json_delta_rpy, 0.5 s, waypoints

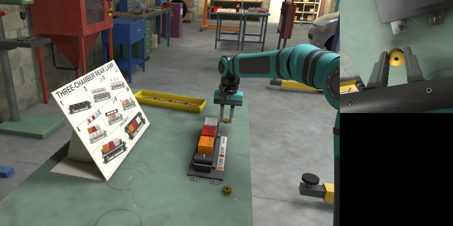R 156 -690 40, 0 0 -100, 92 -39 -1, 24. Camera 604 386 546, -18 -90 -39, -98 18 3

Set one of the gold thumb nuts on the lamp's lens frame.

{"arm": {"position": {"x": 74.6, "y": 47.6, "z": 53.0}, "grip": 0.01}}
